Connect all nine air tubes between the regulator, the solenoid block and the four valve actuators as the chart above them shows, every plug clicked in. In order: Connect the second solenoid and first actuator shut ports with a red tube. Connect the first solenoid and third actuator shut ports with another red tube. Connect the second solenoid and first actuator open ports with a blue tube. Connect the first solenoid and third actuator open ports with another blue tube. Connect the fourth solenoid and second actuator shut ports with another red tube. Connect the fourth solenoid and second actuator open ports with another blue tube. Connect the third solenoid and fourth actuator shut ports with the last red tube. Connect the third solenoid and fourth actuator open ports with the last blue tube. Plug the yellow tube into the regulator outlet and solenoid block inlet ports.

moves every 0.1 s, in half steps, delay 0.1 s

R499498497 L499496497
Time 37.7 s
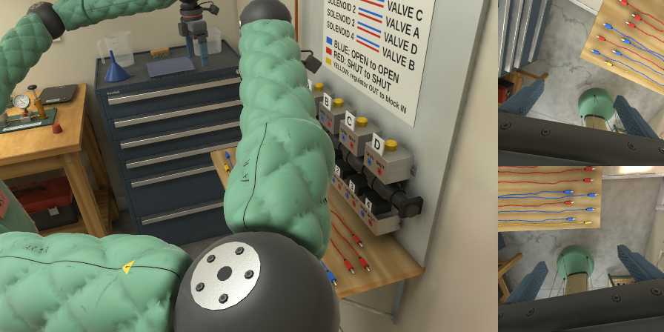C533 R501596420500600500546500411110e492560295 L449602570500600500546500411110e325566589

B500503498
B498512493
B497524485
B496536478
B495545473
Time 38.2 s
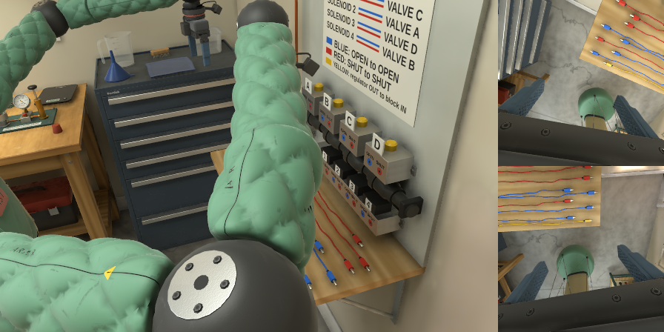C533 R499597419500600500543500410110e487560295 L451602571500600500543500410110e326566593

B494552470
B494555468
B494555467
B494550470
B495544474
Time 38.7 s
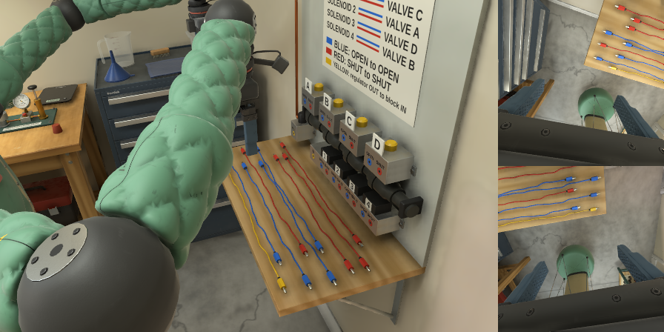C533 R485596424500600500533500406110e462560301 L454602581500600500534500406110e333566614

B496534480
B497522486
B499510494
hold
hold
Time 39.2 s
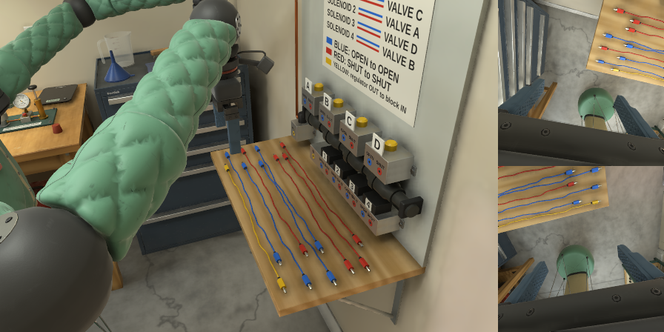C533 R480596426500600500529500404110e447561305 L457602584500600500529500404110e339566625

hold
hold
hold
hold
hold
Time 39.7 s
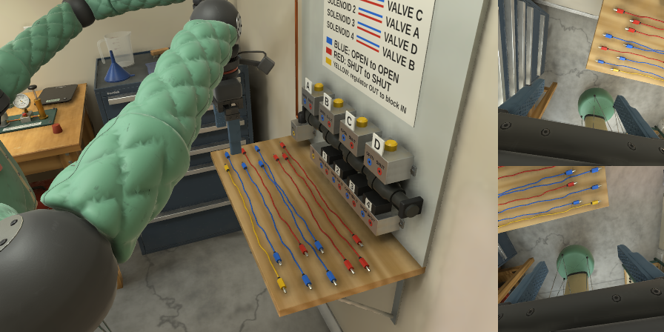C533 R480596426500600500529500404110e448560305 L457602584500600500529500404110e339566626

hold
R515514495501508496460 L511510488501492496460
R532532495502516492460 L523528479502482492460
R551552493505526487460 L538546468505472487460
R563562492504532482460 L547556464508466485460
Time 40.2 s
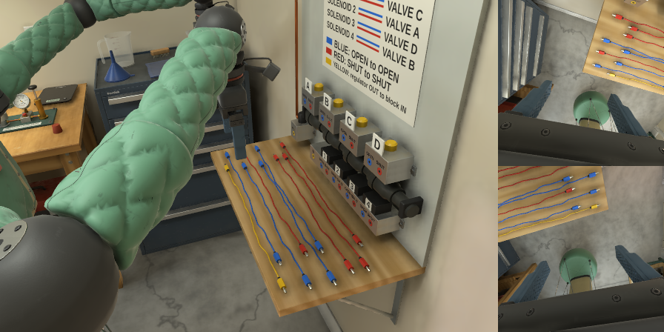C533 R484601426503600500521500402093e448562305 L460606581503600501537500407078e340567625

R567568493504536482460e511522507 L552560461508464483460
R567568493502536482460 L553562459508464483463e557506483
R567568493501536480475 L550560460510464484500e562504480
R569568494501536480500 L550560460512464484500e569504475
R569570494501536480500 L552562461512462484500
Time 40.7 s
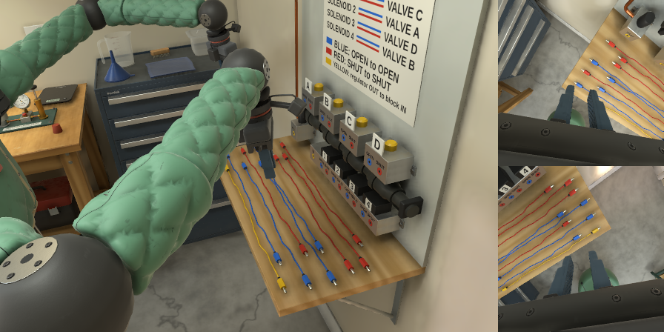C533 R502619425519598499490501400026e450567305 L474623572515598512564500423022e351569622

R569570494498536481500 L552560461512462484500
R571570494496536481500 L553562459513462487500
R569568495494536480500 L552562461515464489500
R569568495494536482500 L552560461515464489500e599510447
R569566493494536482500 L550560462517464490500
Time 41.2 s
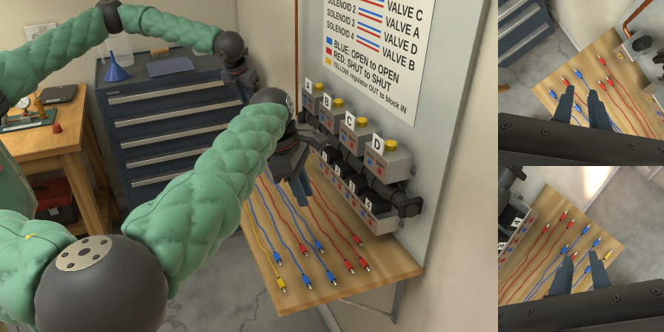C533 R521637423532594488460502409026e455573312 L488639562519594529586499448022e369571615

R569566495492536482500 L550558462517464490500
R567568495490536481500 L552562463516462491500
R564570496490536483500e541526579 L551562467516462493500
R564570498489536485500e540530583 L548566468518462494500
R560570499489536485500 L545568475519464496500
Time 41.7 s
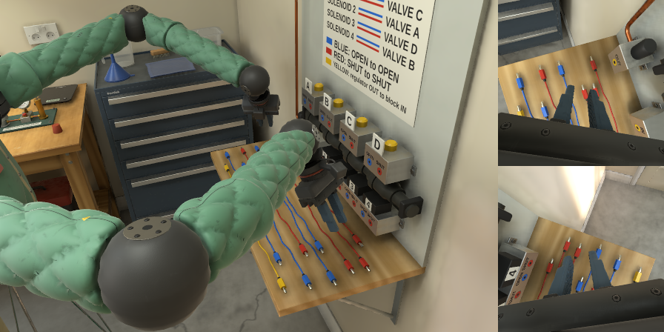C533 R539656422538587469433503426026e463579325 L502656553512587547598498479022e392575600

R553574502487536485500 L541572481519464496500e595552411
R544576506487534487500 L535574490517466498500e581558418
R535574508486532489500 L529572500517468498500e569560424
R524562510488526491500 L519564505513474499500e556560435
R515544508491520494500 L513544505510480500500e544546444
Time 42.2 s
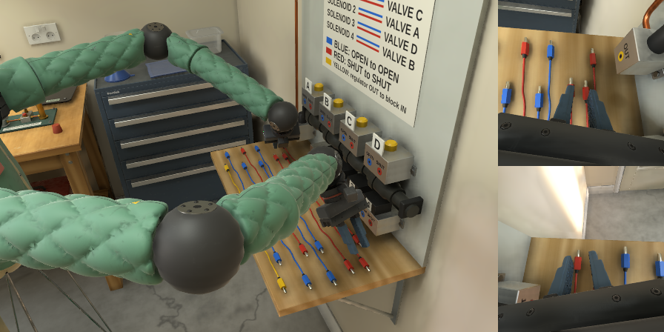C533 R551676423534579449414504449026e471589344 L512675550496578562599497510022e411586582

R505520503 L505520505504490499500e526534467
R500504502499504498500 L500504500
hold
L496500499500500500500
L500498502
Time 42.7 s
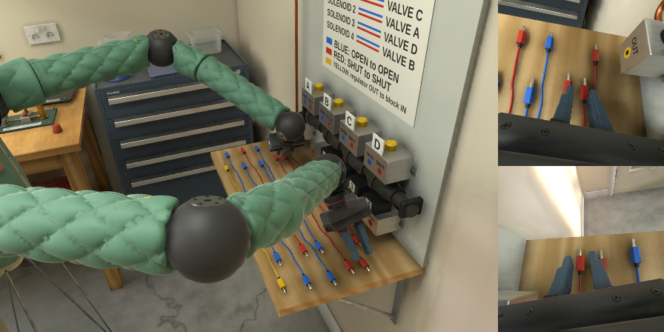C533 R553680423532577444411504454026e473592352 L513680550492577564599497516022e416590577

hold
hold
R496494501 L496494501
R493492503 L495492503
L495494503
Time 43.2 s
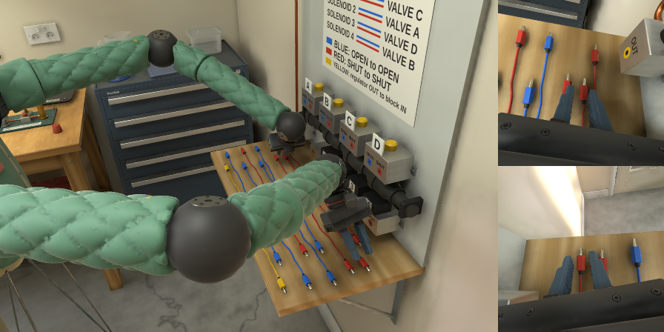C533 R553680423532577445411504454026e473592352 L514680551492576564599497516022e416590576

hold
hold
hold
R500498502 L503504505
R501500502 L506510508
R501500502 L508518510
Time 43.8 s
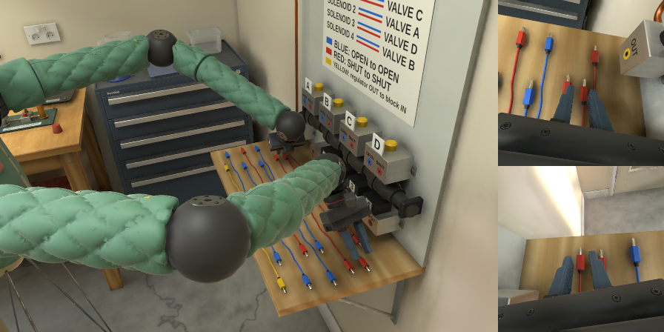C533 R553680424532577445411504454026e473592352 L514680551492577564599497516022e416590577

R500500502 L506518508
R499500504 L503518505
R501504504 L500516502
R503510505500502500500 L500510502
R503516505 L500502500
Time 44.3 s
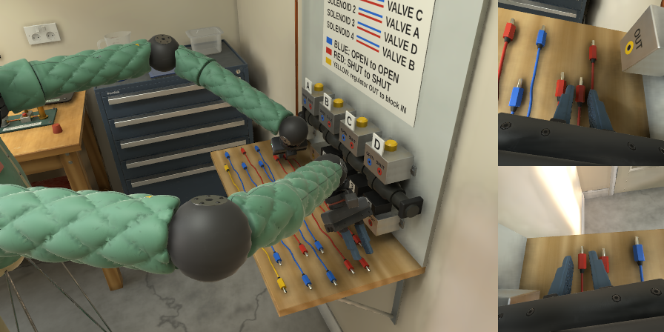C533 R554681424532577445411504454026e473593353 L516685553492576564599497516022e417594575

R501522504 L500502500
R500524502 L498506500
R498516500 L496506501
R498506500 L496506501
hold
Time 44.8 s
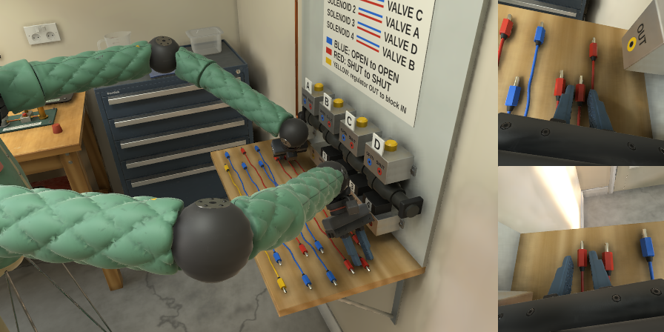C533 R554687425532577444411504455026e474596355 L516686553492576564599496516023e417595575

hold
R500502500500500500474 L496506501500502502477
hold
hold
hold
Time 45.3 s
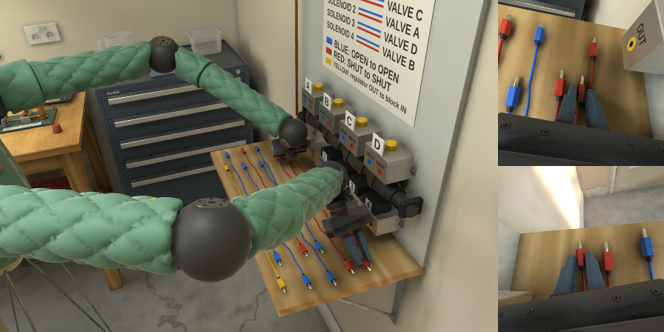C533 R554687425532577444411504455014e474597356 L516686553493576564599496515014e417595575

hold
hold
R492482498500490498500 L488486497498508501500e502496499
R484458498500480498500 L483464494498518501500
R472428498500470500500 L474434488500530502500
R460412503500466502500 L468414480500536500500e475446529
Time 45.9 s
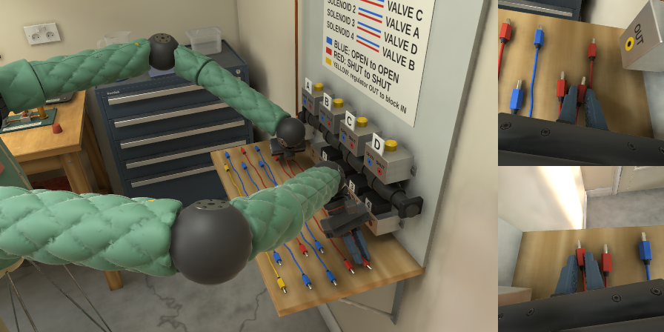C533 R554684425536576446414505449013e473594352 L515684552496577564600497509013e415592577

R455408506500462502500 L467408476500540500500e473444529
R456416512498460501500 L469412474500540502500e471446526
R462430524498460501500 L475420476500542502500
R461446536498460501500 L481426475500542502500
R462458549500460502500 L485432478500540502500
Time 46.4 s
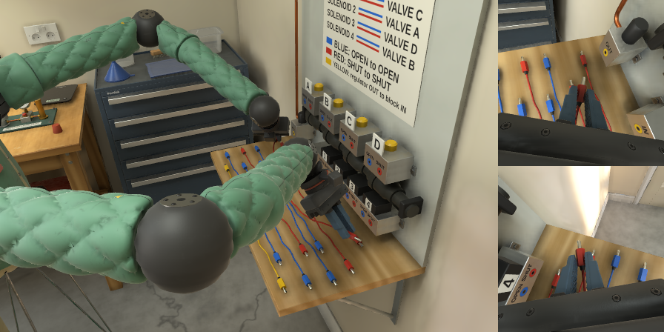C533 R543664427551576460436503423013e468581338 L508663546519576562597497474013e405575587

R462468559500462500500 L487436476500540502500e476466517
R461478571498462500500 L489440477500540502500e476468515
R461486581498460500500 L491440477500542500500e474470516
R462492584500460502500 L492446480500540500500
R462496586500460502500 L495446478500540500500
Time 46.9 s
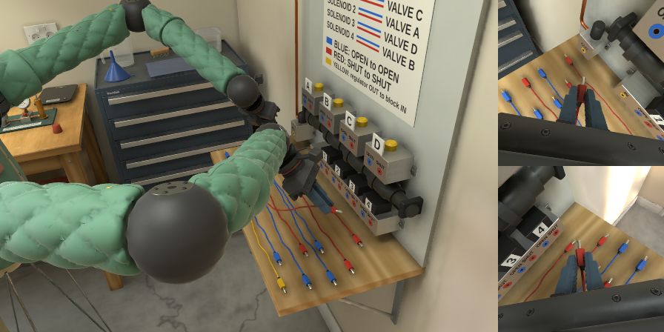C533 R534657443561576479466502406013e468576338 L505647540538577552581499442013e396565594

R461498588498458500500 L497446477502542500500
R463498590498458500500e513500542 L497446477502542500500
R466500586500460500500e512502544 L499448477500542502500
R472508586500460500500 L505452479500542502500
R492530578500462500500 L520468484500540500500e490500508
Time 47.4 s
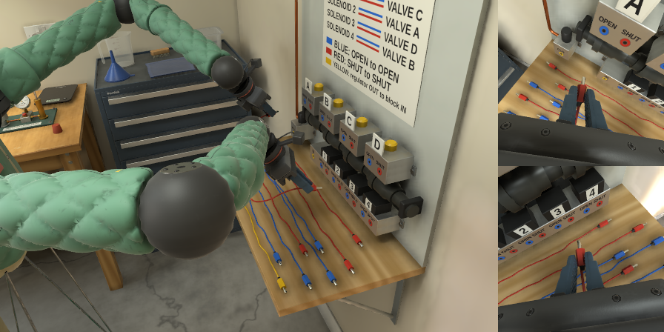C533 R525657466564576501501500400013e470575346 L505634534554577535555500416013e387559600

R514554571500464500500 L538484488500536498500
R538574550500474500500 L555506494500526500500
R553578529500482500500 L561522502500518500500
R554554515 L556518505e536524479
R545524508 L543504508500504498500e532514479
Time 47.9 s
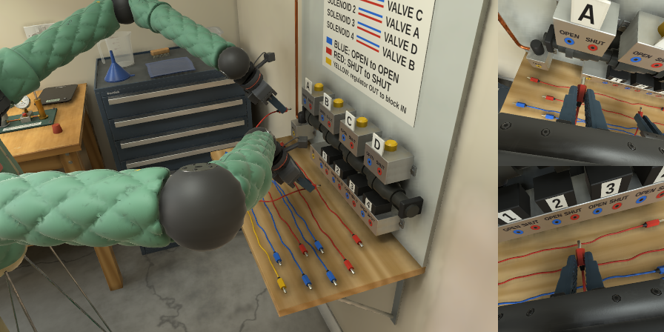C533 R530671481562577517527499404013e473583356 L516633532561577520530500405013e387561600

R524502503 L522494503
R506496499 L504494501
hold
R499498498500498500500
hold
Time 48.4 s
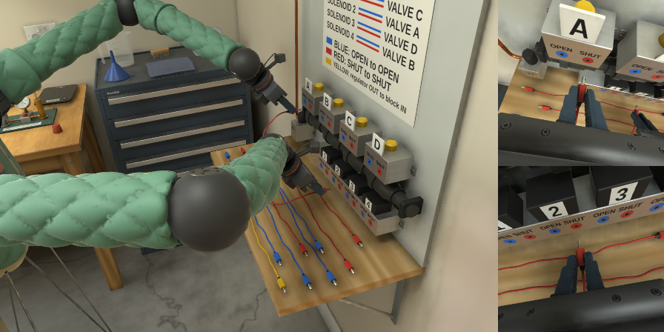C533 R537674483562577518528500404013e474585358 L521633534562576519529500404013e389561599

R500498498
hold
hold
R497496497 L497496497
R497496495 L497496495
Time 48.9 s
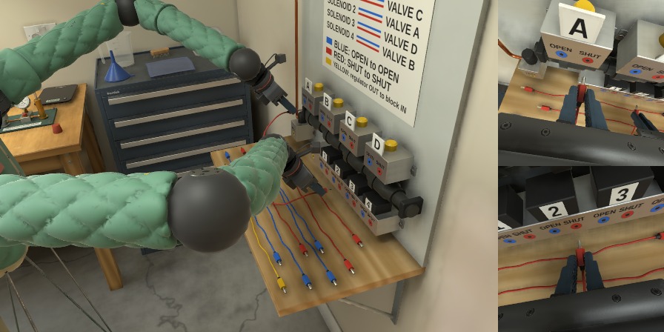C533 R537675483561577519529500404013e474585358 L522634534562576519529500404013e389561598

R499496496 L497496495
hold
hold
hold
R509494504 L512492503
R521494507500498500500 L525488508
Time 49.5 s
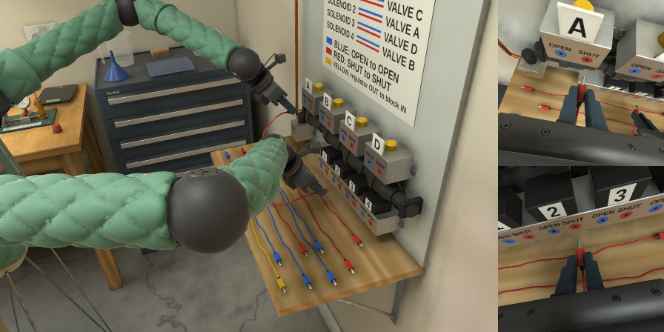C533 R537674483561577519529500404013e474585358 L522634533562576519529500404013e390561598

R525494508 L531490509
R521496505 L527496506
R518496504500498498500 L519498505500500498500
R512496503 L512496503
R510496502 L508494502e520506484
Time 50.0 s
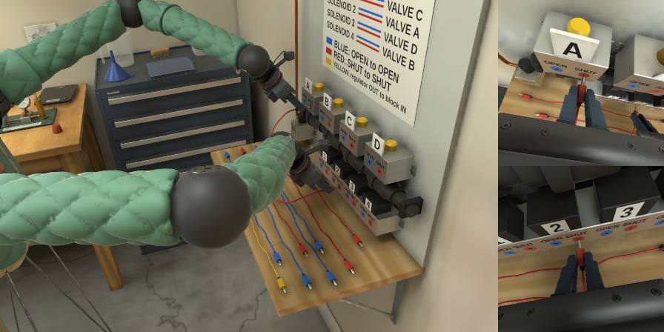C533 R543674484561577519531500405013e474585360 L529633535562576519529500404013e392563596

R508496502 L508496502
L506496501
hold
hold
hold
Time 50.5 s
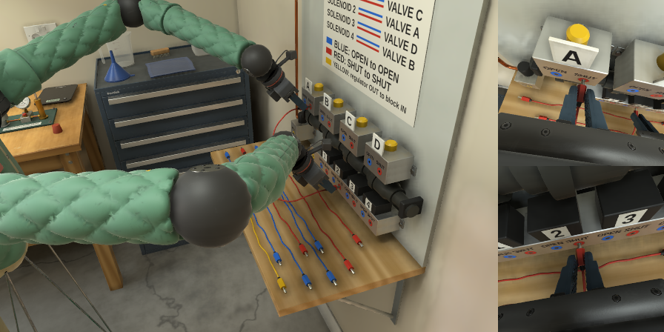C533 R544674485561577519531499405013e474586361 L530632536562576518529500404013e393562595

hold
R510496502 L508498502
R517496506 L516498504
R521496507 L521498505
R523496507502500499500 L523498505
R521498507 L521498505
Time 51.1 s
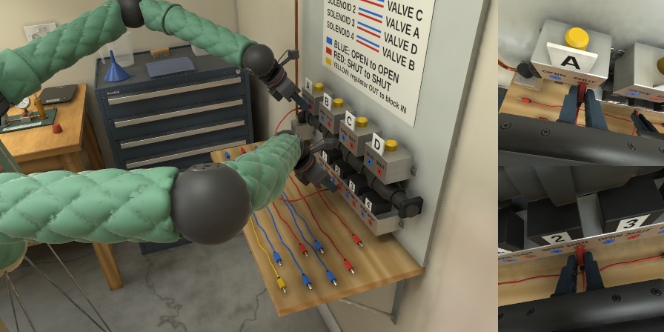C533 R546674485561577519531499405013e475586362 L532632536561577519529500404013e394563595

hold
R506496501e502504511 L506496501
R498496500 L498496500
R496496499 L496496499
hold
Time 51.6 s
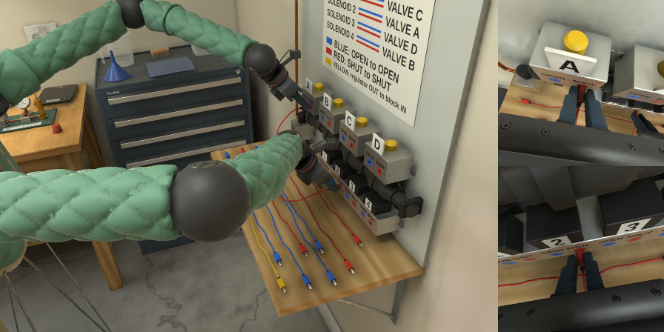C533 R547674486561577519531500405013e475585363 L532633536561577519529500404013e395563594

hold
R498496500500500500510 L499496498500500500510
hold
hold
R496496499
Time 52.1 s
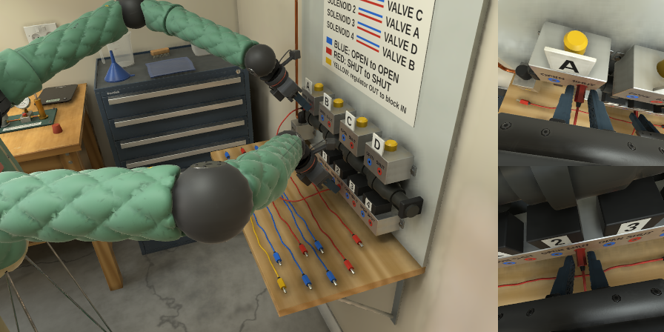C533 R547674486561577519531500405023e475585363 L533633536562576519529500404023e395563595

R494492499 L494492499
R481478494 L481478494
R464460488500502500500 L465464490500498500500e496488499
R444440483500510500500 L451462489500488500500e494482499
R427428479500522500500 L447470490500480500500e499486496
